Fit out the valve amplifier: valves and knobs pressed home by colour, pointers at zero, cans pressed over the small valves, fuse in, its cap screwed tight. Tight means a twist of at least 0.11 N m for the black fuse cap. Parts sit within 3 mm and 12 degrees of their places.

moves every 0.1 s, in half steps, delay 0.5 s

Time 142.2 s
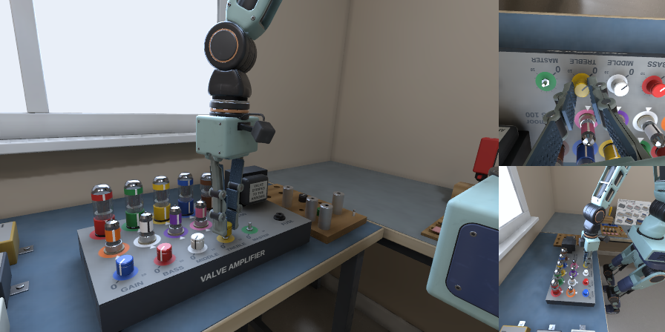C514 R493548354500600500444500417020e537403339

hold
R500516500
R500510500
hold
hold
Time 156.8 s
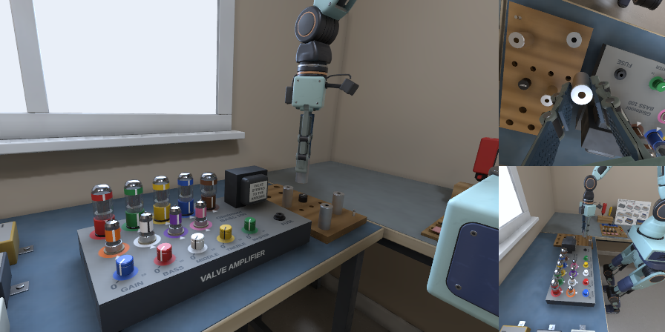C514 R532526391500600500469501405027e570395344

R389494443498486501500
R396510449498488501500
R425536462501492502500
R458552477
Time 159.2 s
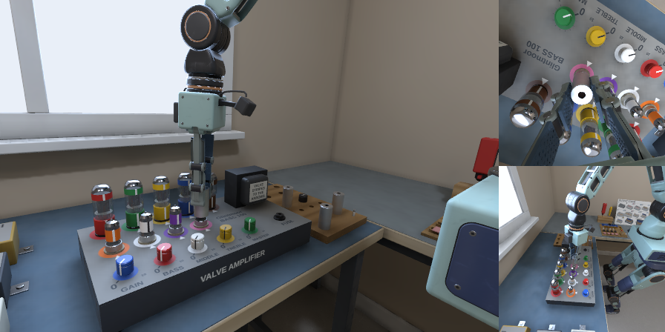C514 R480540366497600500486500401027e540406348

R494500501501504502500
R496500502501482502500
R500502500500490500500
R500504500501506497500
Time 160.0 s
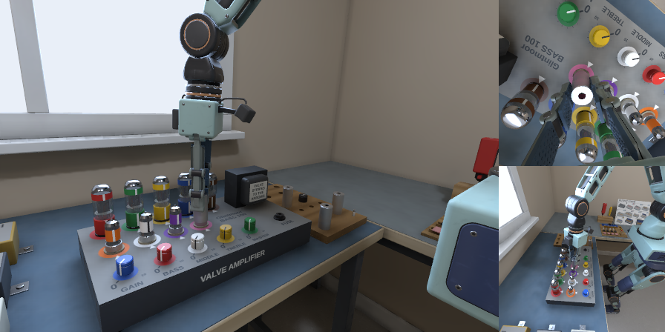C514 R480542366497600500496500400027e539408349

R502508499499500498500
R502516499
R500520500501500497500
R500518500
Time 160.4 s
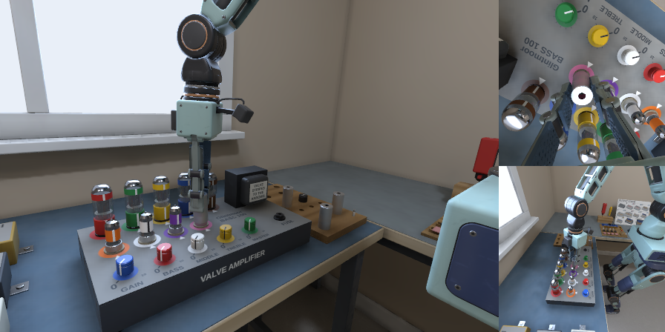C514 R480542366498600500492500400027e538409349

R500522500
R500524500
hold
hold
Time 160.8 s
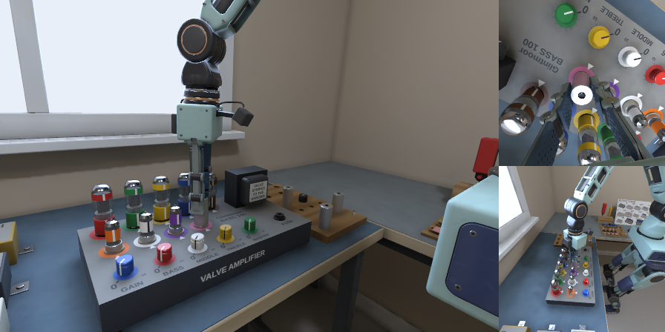C514 R480544366499600500492500400027e537409349

R501512502
R501506502
R500504500
hold
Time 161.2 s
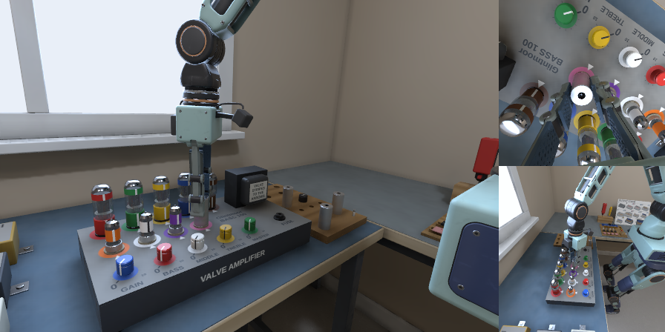C514 R480544366500600501491501400027e536410349

hold
R500500500
R500496500
hold
hold
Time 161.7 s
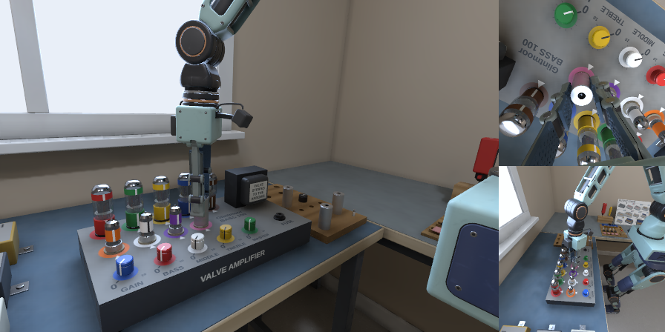C514 R480544366500600500492500400027e537410349

hold
R500486500
R500470500
R500452500
R500440500
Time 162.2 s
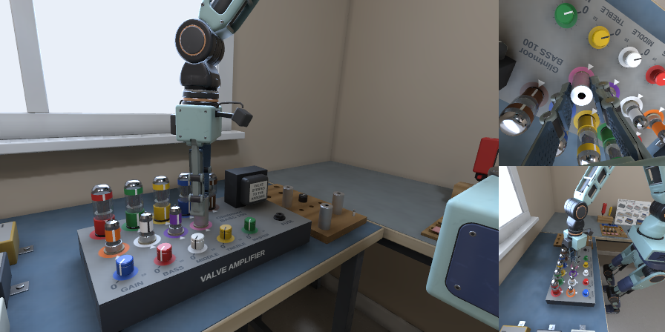C514 R480544366500600500492500400027e537410349

R497428499
R491424493e530476483
R474448479497500499500e508490488
R457480466e481504491
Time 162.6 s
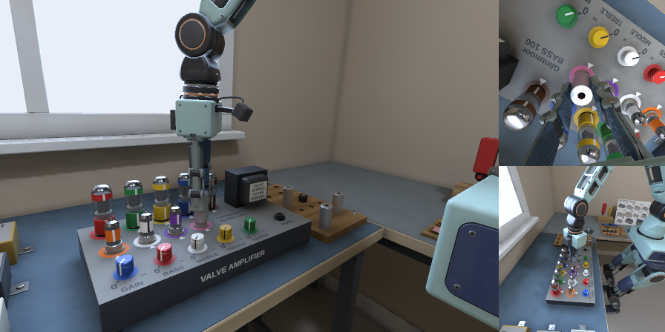C514 R480541366500600500491500400027e538408348

R454510463e468514496
R466524471e470516502
R483524485
R494516496
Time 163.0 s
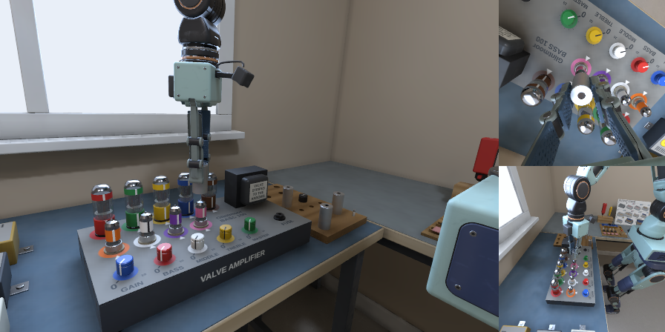C514 R478524365500600501491501400027e545402343

R500508500
hold
hold
hold
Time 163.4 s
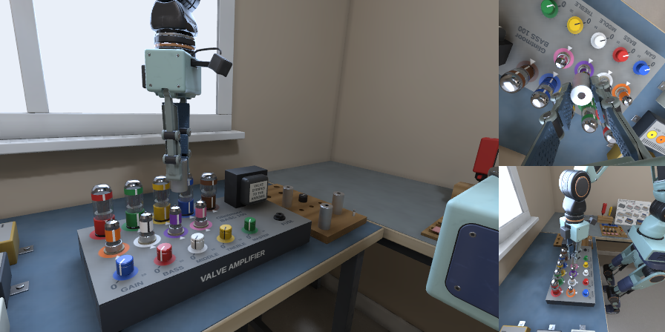C514 R471526359501600500491500400027e539404343

R498516501
R497532503
R499540503501502502500
R500538500502504504500
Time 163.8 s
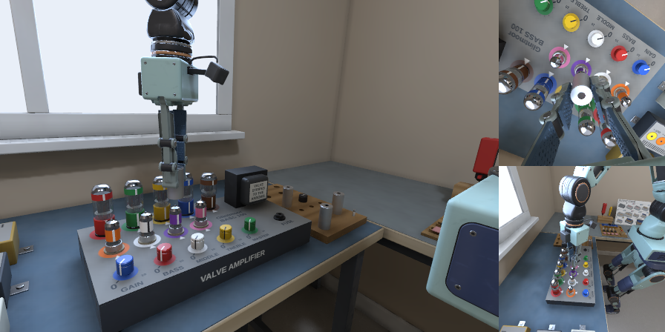C514 R470528358500600500491500400027e538405343

R501540497502506504500
R502540499500508504500
R503530501500508504500
R503520501
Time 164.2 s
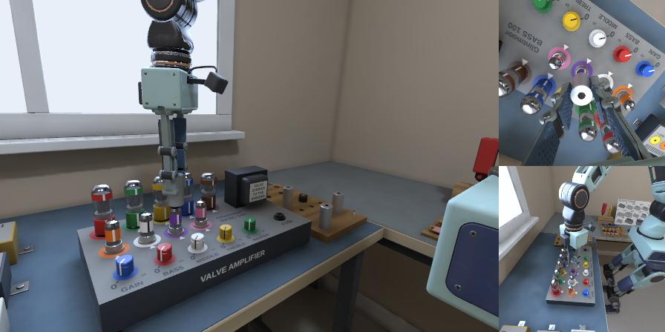C514 R469532359500600500491500400027e536407344

R498510501501488502500
R496504502502476499500
R496506502502494499500
R494506502500516500500
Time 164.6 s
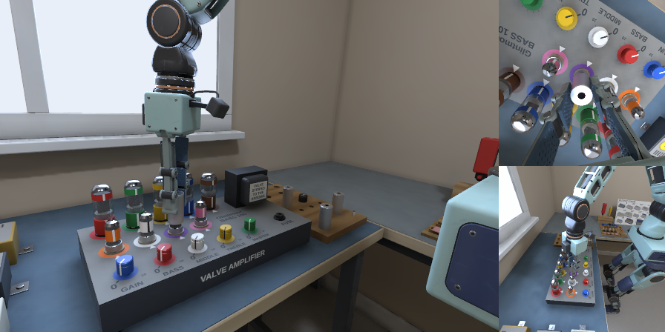C514 R470541359497600500486499401027e534409346

R494506502501504502500
R496506502503482501500
R500508500502488499500
R502510499501506497500
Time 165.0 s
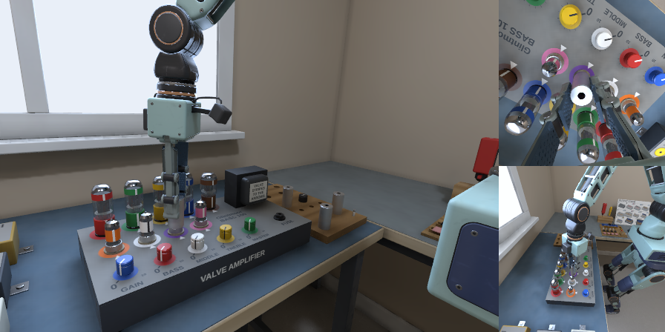C514 R470542359497600500493500400027e533411347

hold
R502510499499502498500
hold
hold
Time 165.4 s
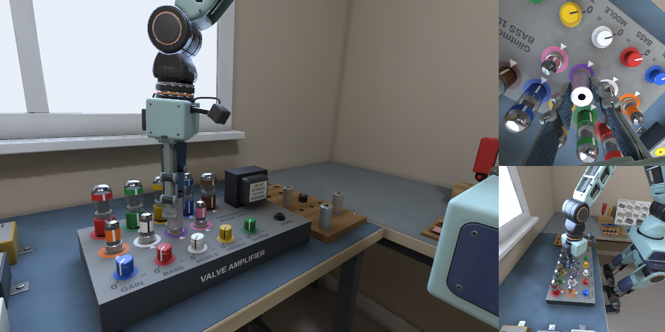C514 R469542359497600500495500400027e533411347

R502504499
R502496499501500497500
R502486499500500496500
R500478500
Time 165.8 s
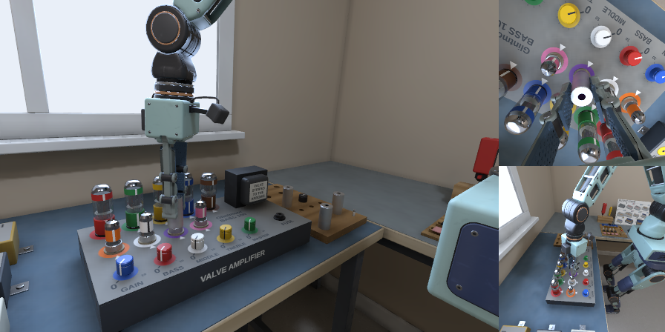C514 R469542359497600500492500400027e532411347

R500484500499500498500
hold
hold
R500500500
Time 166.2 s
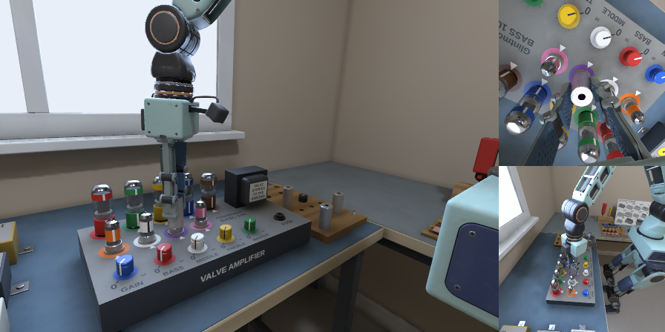C514 R470542359499600500492500400027e532411346

hold
R502506499501506508500
R504514498502512514500
R504518498501510513500
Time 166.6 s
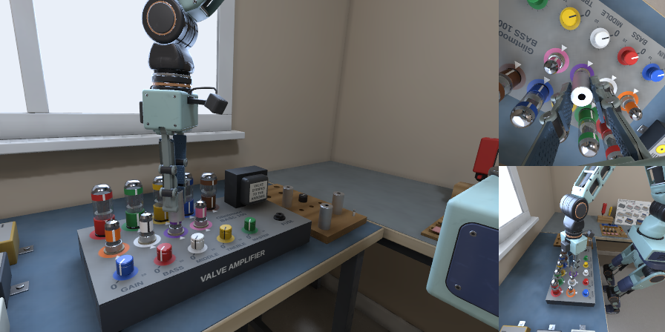C514 R470539359500600500492500400027e533410346

R502516499
R498510501503488501500
R496504502502476499500
R496500500500494500500
R494500502498518501500
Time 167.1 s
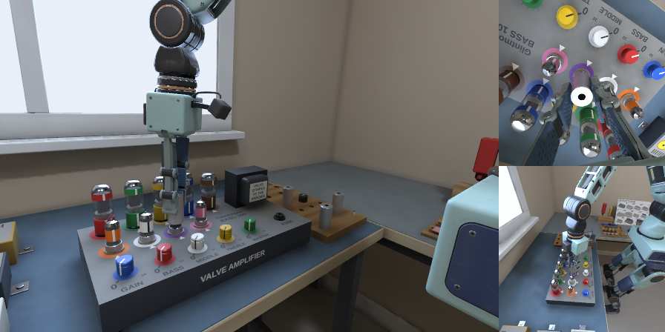C514 R470541358493600501486500401027e535408345

R494500501501504502500
R496500500503482501500
R498502501502490499500
R501504502499506498500
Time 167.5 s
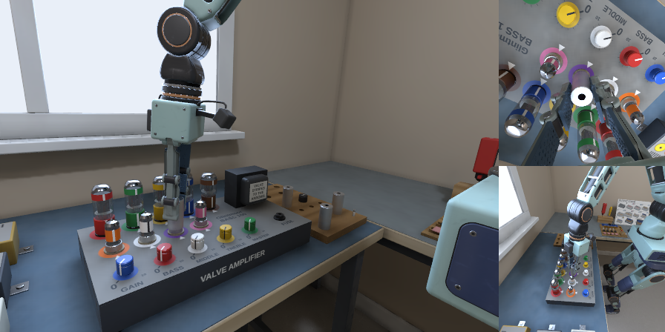C514 R470543358492600501495501400027e534409346

R500504500499508498500
hold
hold
R500508500
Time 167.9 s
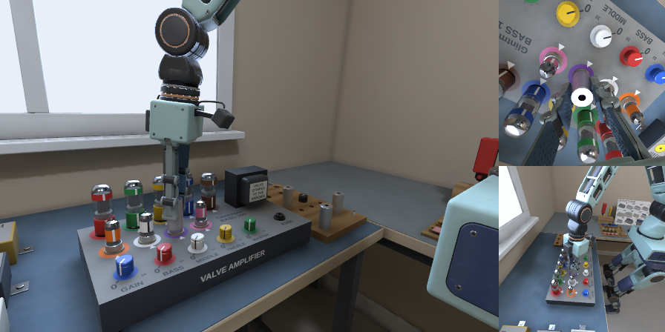C514 R470543358493600501495501400027e534410346

R501516502501500497500
R500518500
R500520500499500498500
R500524500
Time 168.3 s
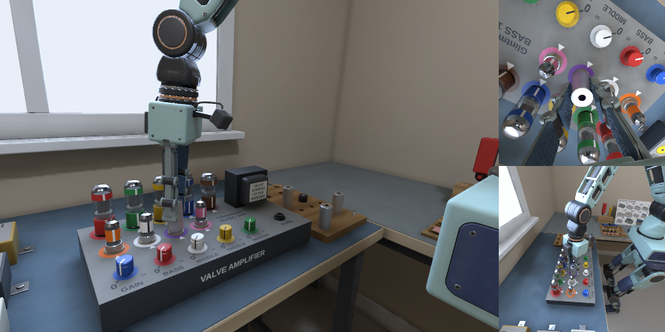C514 R469543358494600501492500400027e533410346

R500526500
hold
R500520500
R500512500
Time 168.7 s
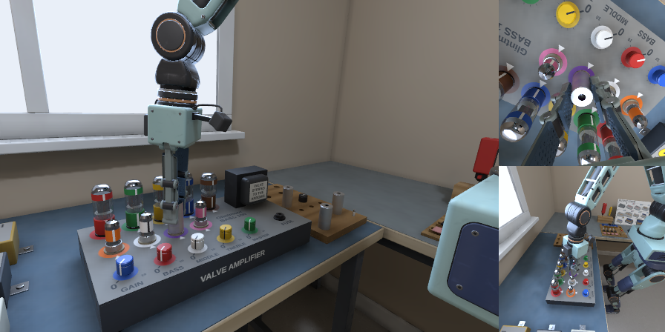C514 R470545358495600501492501400027e532411346

R500506500
R500504500
hold
hold
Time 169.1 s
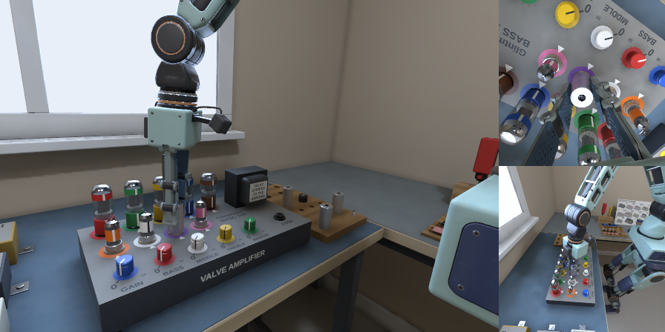C514 R470545358495600501491501400027e531412346

R500500500
R500496500
R500494500
hold
R500500500
hold
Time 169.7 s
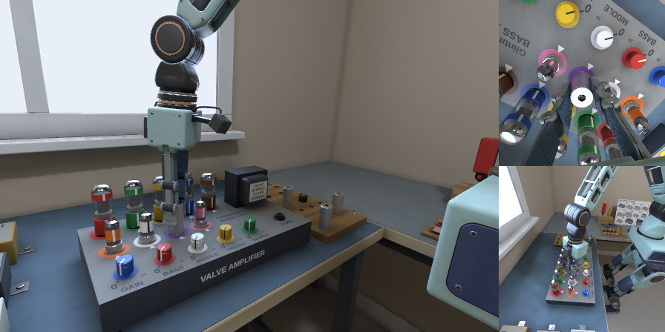C514 R470545358495600501492500400027e531411346

R500498500
R500488500
R500474500
R500454500
